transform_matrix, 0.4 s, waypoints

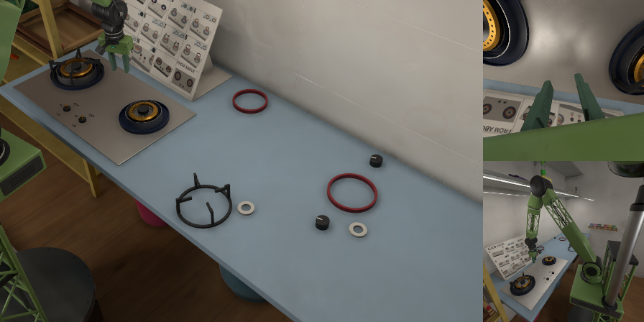R 636 -26 964, 0 0 -100, -32 95 0, 39. Base. Camera -451 -1294 2077, 59 40 -70, 56 -83 0
matrix: -0.948 -0.318 -0.005 0.636 -0.318 0.948 -0.004 -0.026 0.006 -0.002 -1.000 0.964; gripper: 0.039
base: 0.000 0.000 0.000

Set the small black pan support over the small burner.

matrix: -0.948 -0.318 -0.004 0.636 -0.318 0.948 -0.004 -0.026 0.005 -0.002 -1.000 0.965
base: -0.002 -0.018 -0.181
